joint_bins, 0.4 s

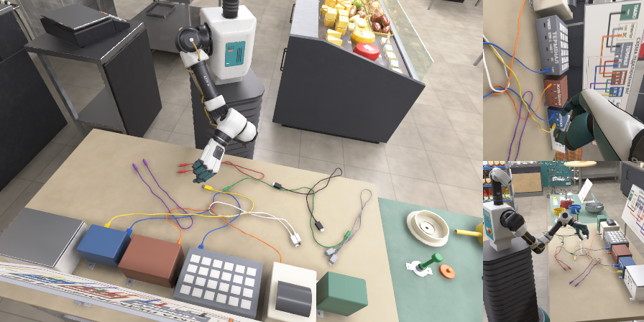R joints 32 -14 96 -59 -87 -15, 522 -296 186, -19 -69 -70, 96 -27 0, 16, tips 15 25 124, 15 69 126, 6 43 74, -10 41 66, -22 39 59. Torso joints 328. Base. Camera 1080 -403 910, -59 29 -75, 37 93 7

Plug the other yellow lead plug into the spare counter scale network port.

130 129 121 128 129 131 43 128 128 128 128 128 128 128 128 128 128 128 128 128 128 128 128 71 104 150
